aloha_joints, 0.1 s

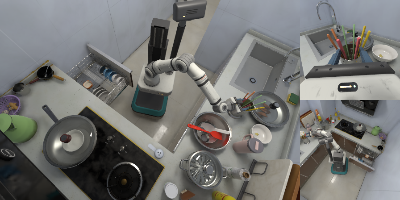R joints -59 33 86 94 54 63, 274 703 990, -41 88 -23, 90 43 1, 59. Torso joints 304. Base. Camera 775 102 1857, -40 -6 -92, -22 98 3
[-1.027, 0.579, 1.499, 1.643, 0.945, 1.103, 0.54, 0.304, 0.000, 0.000, 0.000]

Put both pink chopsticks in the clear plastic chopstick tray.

[-1.027, 0.579, 1.499, 1.643, 0.945, 1.103, 0.18, 0.304, 0.000, 0.000, 0.000]
